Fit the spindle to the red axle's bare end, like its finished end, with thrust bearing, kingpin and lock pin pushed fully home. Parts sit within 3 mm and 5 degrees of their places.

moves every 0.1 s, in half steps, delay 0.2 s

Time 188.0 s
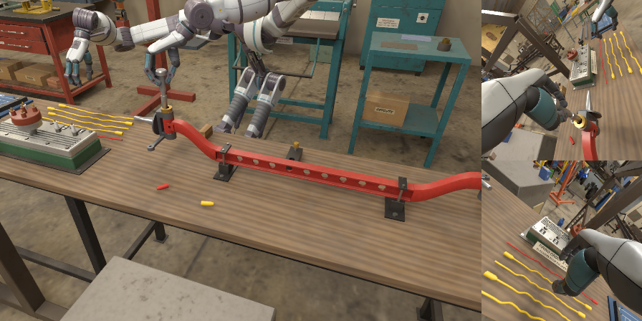C535 R325636600493600501471499404055t521521653i530596655m506596654e333630728 L430608527491599486598511515007t521457651i531431653m505429654e564539576

L499488504
L501488504500500498500t504472489i498520492m502515494
L502492502501500496500
L502494502501500496500
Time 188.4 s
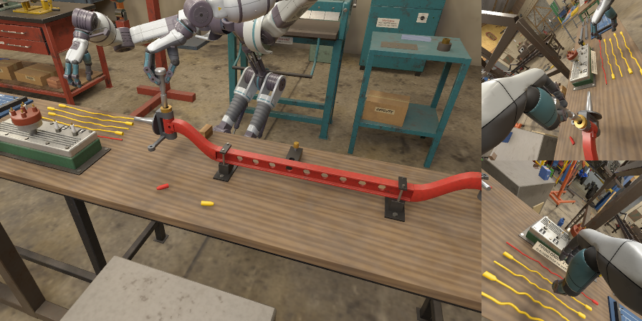C535 R325636600493600501471499404055t521521653i530596655m506596654e332630728 L430607527491599486598511515007t522456651i531431653m504428655e565538577

L500496500
hold
hold
hold
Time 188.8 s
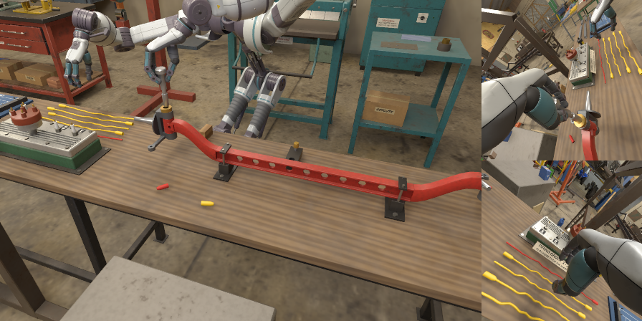C535 R325636600493600501471499404055t521521653i530596655m506596654e333630728 L430607527493599487598509515006t522457651i533433653m505429655e564537577

hold
L500498500
L498500500498500502500
L498502498e497494504
L500504500498500502500
L500506500
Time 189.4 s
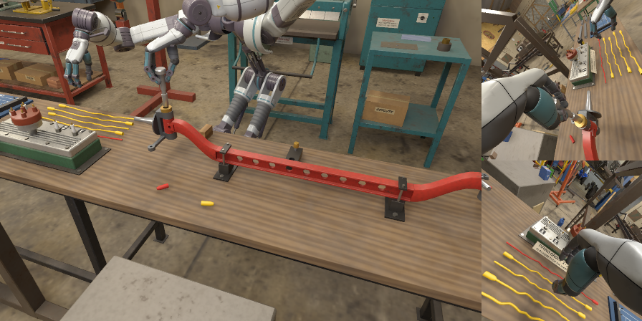C535 R325636600493600501471499404055t521521653i530596655m506596654e333630728 L430607527493599486598509515006t522457651i533433653m505429655e564537577

L500510500
L500510500
L500510500
Lt503471488m502515492
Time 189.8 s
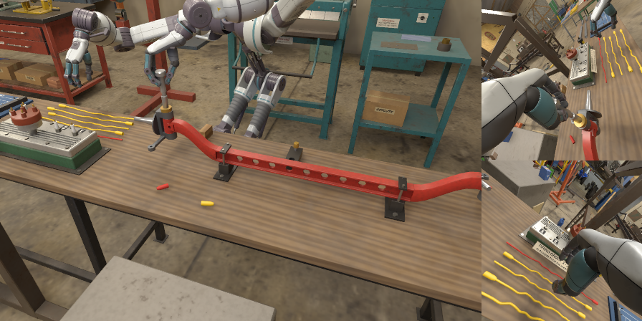C535 R325636600493600501471499404055t521521653i530596655m506596654e333630728 L430609526492599485598510515006t522457651i533433653m505429655e564537577

hold
hold
L504508503498500500500
L505512505498500502500
L505518505
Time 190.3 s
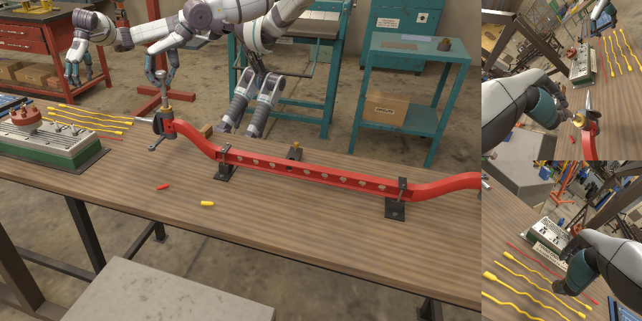C535 R325636600493600501471499404055t521521653i530596655m506596654e333630728 L430610527492599485598510515006t522457651i533433653m505429655e563537577

L504522501
L502528500
L502534500
L500532500
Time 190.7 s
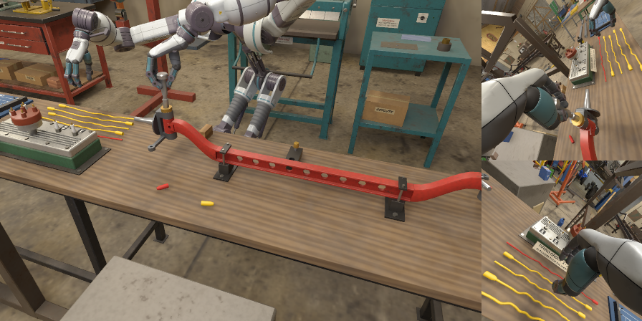C535 R325636600493600501471499404055t521521653i530596655m506596654e333630728 L431612527491598484598511515006t522457651i533433653m505429655e565537577

L500528500
L500530500
L502536498
L500540498
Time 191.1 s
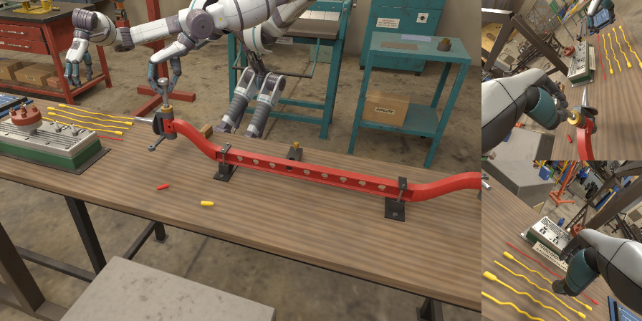C535 R325636600493600501471499404055t521521653i530596655m506596654e333630728 L431617527491598484598511515006t522457651i533433653m505429655e564539576

L500542498
L500542500
L502538500e491504494
L502526502e494502497
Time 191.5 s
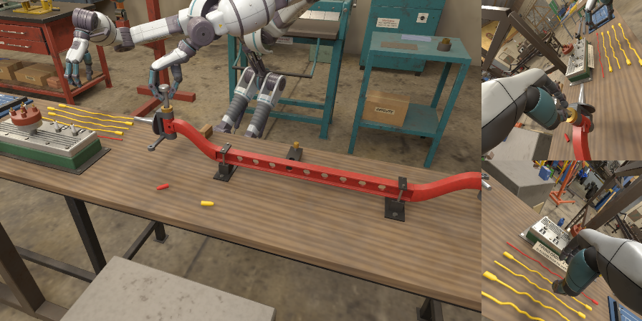C535 R325636600493600501471499404055t521521653i530596655m506596654e333630728 L431624527492598484598511515006t521457651i533433653m505428655e563540575

Le496502497
hold
hold
L500516500t502485495i498509496m501509496
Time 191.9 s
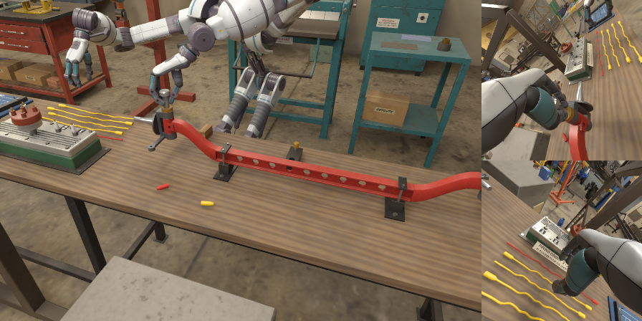C535 R325636600493600501471499404055t521521653i530596655m506596654e333630728 L431627527491598484598511515006t521456651i533433653m505428655e562540575

Lt501500500i500500501m500501500
Lt500501500i500499500m500499500
hold
Lt500500499i500499499m500500499
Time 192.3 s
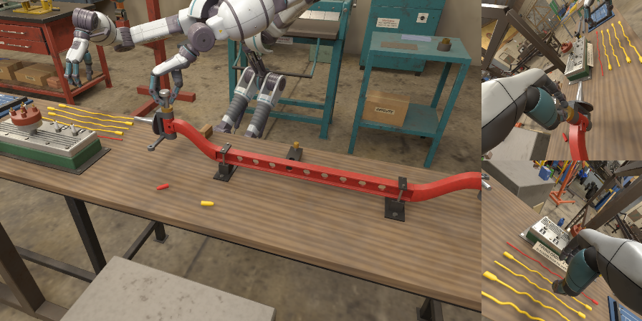C535 R325636600493600501471499404055t521521653i530596655m506596654e333630728 L431628527491598484598511515007t521457651i533432653m505427655e562540574

Lt500501500m500500499
Lt500505500i500494500m500496499
Lt501511501i499486501m501489499
Lt501513501i499480501m501486498
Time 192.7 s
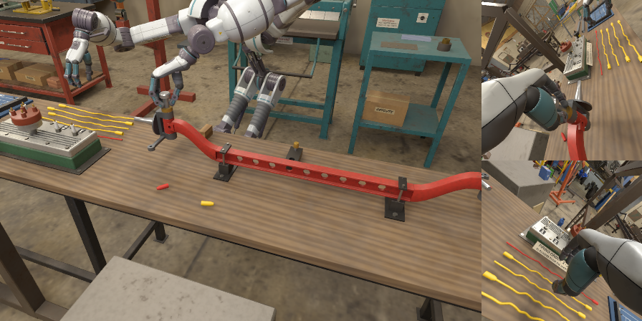C535 R325636600493600501471499404055t521521653i530596655m506596654e333630728 L431629527492598484598511515011t521459651i533431653m505425655e562541574

Lt501513501i497483501m501486499
Lt500510501i498489501m501492500
Lt500505501i498496501
Lt500501501
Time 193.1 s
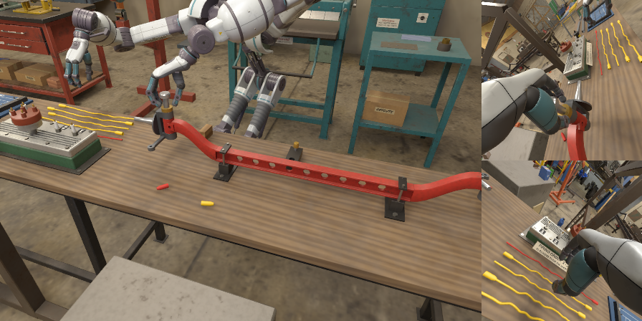C535 R325636600493600501471499404055t521521653i530596655m506596654e333630728 L431629527492598484598511515039t522471652i532413654m506411654e562541574

hold
L500488500t500501500i500499499m500499500
L498466500i500498500
L496446499
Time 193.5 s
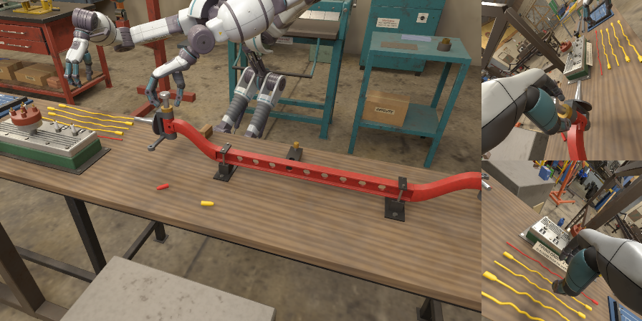C535 R325636600493600501471499404055t521521653i530596655m506596654e333630728 L431629527492598484598511515047t521476653i530408655m506408654e562541574

L496436501i500499500e506486511
L500442500504500499500t500496500i500504500m500503500e507490509
L509456497509500495500t500495500i500505500m500504500
L519478497516500491500t500499500i500501500m500501500
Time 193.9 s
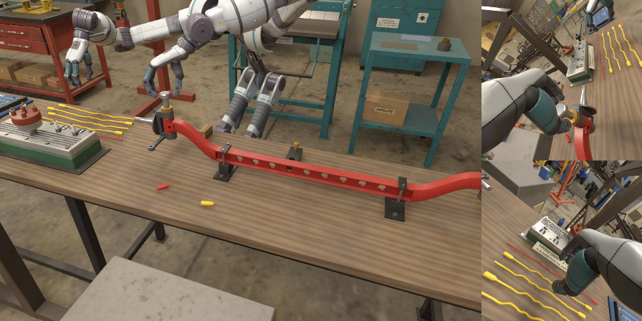C535 R325636600493600501471499404055t521521653i530596655m506596654e333630728 L430618527492598484598511515050t521477653i530407655m506407654e563539576

L525492494518500489500t500493499i500504499m500502500
L523502496518500489500t500499500i500501500
L519512497514500492500t500497500i500503500m500501500
L510520500507500495500t501491498i500507499m500503499
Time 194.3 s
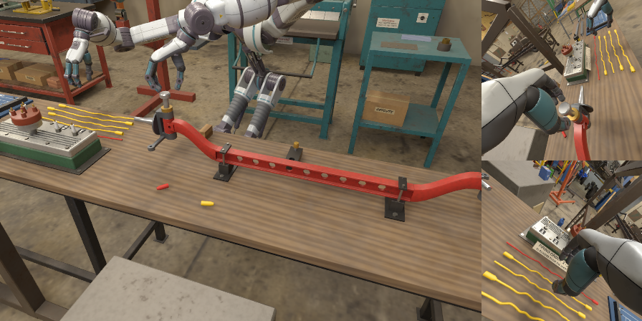C535 R325636600493600501471499404055t521521653i530596655m506596654e333630728 L434614527497600495599503516041t521472653i530411654m506410654e564541575

L504526501t500499500i500501500m499500500
L502530500t500502500i500499500m500500501
L502534500t499506501i500496501
L500536498i500496501
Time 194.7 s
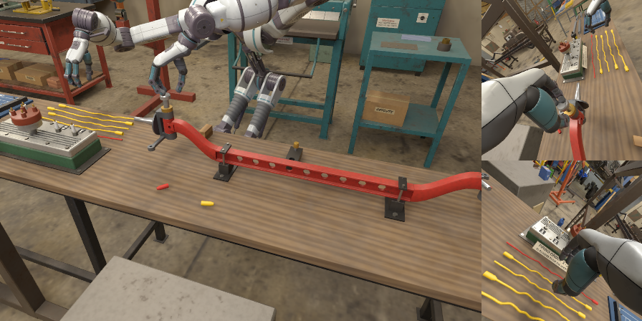C535 R325636600493600501471499404055t521521653i530596655m506596654e333630728 L436618527500600499599500516034t522467652i530415654m506412654e564543574

L498536500i500496501
L500540500
L500536500m499500500
L500534500
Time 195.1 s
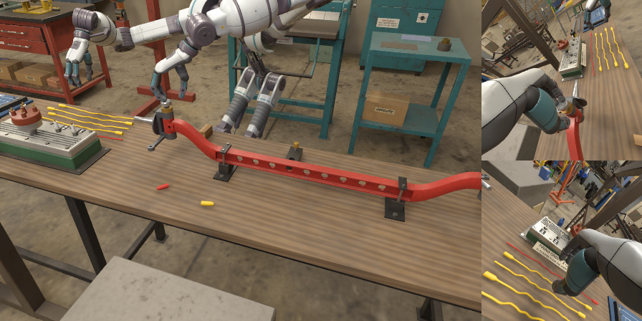C535 R325636600493600501471499404055t521521653i530596655m506596654e333630728 L436624527500600499599500516040t521472653i530412655m506412655e564545572

L500538500
L502542500
L502542498503500494500i501496501m500499500
hold
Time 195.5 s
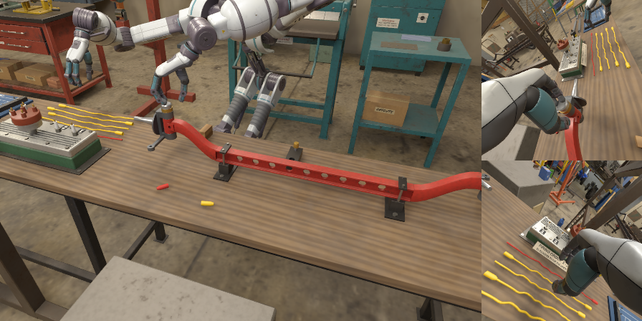C535 R326635601493600501471499404055t521521653i530596655m506596654e333630728 L436626527498600499599502516039t521472653i529413654m505413654e564547572

Lm501498501
Li501495502
L502526500
L502500500i501494502e485480506
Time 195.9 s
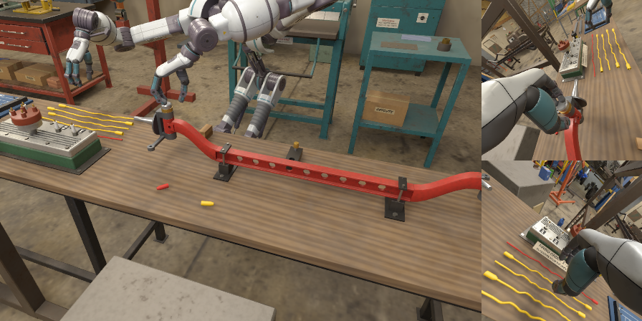C535 R326636601493600501471499404055t521521653i530596655m506596654e333630728 L436626527497600499599503517039t521472653i530413653m506413654e565548571

L513474504i500497501e502474514
L536450514t501496500i500502500m500502500
L567450524t501492499i500507498m500503499
L594478532t501488498i500509498m500505499
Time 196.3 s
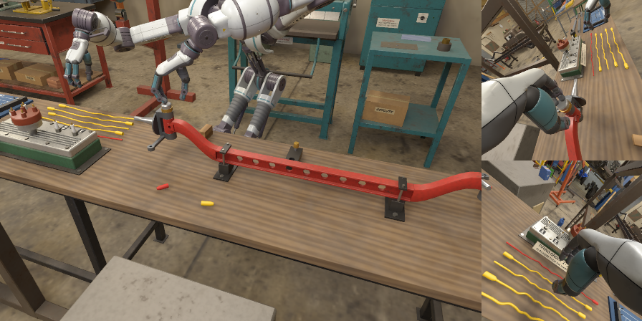C535 R325636600493600501471499404055t521521653i530596655m506596654e333630728 L438623527500600500599500516042t521472653i530409655m506411655e565545572

L606508532t500502500i500501500m499500500
L607522528
L605524524i500496501e607556536
L607526524m500499500
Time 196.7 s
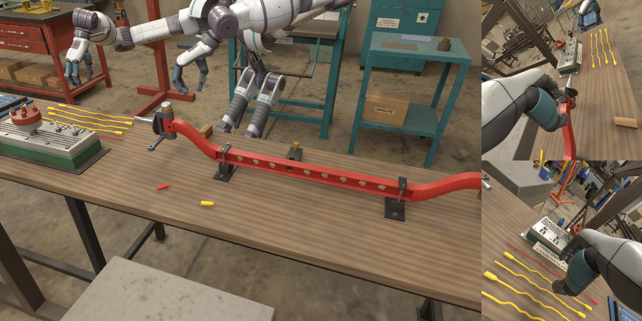C535 R326636600493600501471499404055t521521653i530596655m506596654e333630729 L457619534500600500599500516030t522466652i530416654m506414654e583548579

L606526522
L605530518500500500500
L595530512
L578530507
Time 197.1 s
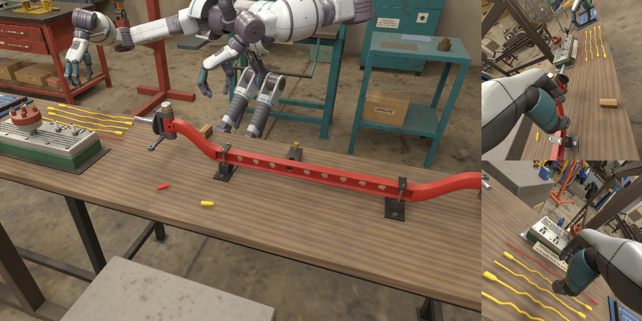C535 R325636600493600501471499404055t521521653i530596655m506596654e333630728 L478625539500600500599500516038t521471653i530413655m505412654e605563586

L562524504
L554522503
L559526502e512658512
L567532499e507644521
